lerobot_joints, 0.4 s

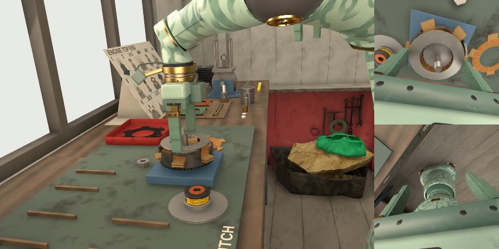R joints 144 25 -98 113 -87 103 -128, 407 -64 1023, 0 0 -100, 0 -100 0, 110. L joints 25 102 -17 116 125 -94 82, 412 470 856, 0 1 -100, 52 -85 0, 105. Torso joints 184. Base. Camera -60 895 1081, 70 -65 -30, -69 -72 -7
{"right_j1.pos": 144.3, "right_j2.pos": 25.2, "right_j3.pos": -98.4, "right_j4.pos": 113.4, "right_j5.pos": -86.8, "right_j6.pos": 102.5, "right_j7.pos": -127.9, "right_grip.pos": 100, "left_j1.pos": 25.0, "left_j2.pos": 101.7, "left_j3.pos": -16.7, "left_j4.pos": 115.6, "left_j5.pos": 124.9, "left_j6.pos": -93.5, "left_j7.pos": 81.9, "left_grip.pos": 96, "t1.pos": 184.2, "forward.pos": 0.0, "left.pos": 0.0, "turn_left.pos": 0.0}

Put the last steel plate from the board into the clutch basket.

{"right_j1.pos": 144.3, "right_j2.pos": 25.2, "right_j3.pos": -98.3, "right_j4.pos": 113.4, "right_j5.pos": -86.8, "right_j6.pos": 102.5, "right_j7.pos": -127.9, "right_grip.pos": 100, "left_j1.pos": 24.0, "left_j2.pos": 100.0, "left_j3.pos": -17.4, "left_j4.pos": 115.7, "left_j5.pos": 122.1, "left_j6.pos": -92.3, "left_j7.pos": 82.1, "left_grip.pos": 88, "t1.pos": 184.2, "forward.pos": 0.0, "left.pos": 0.0, "turn_left.pos": 0.0}
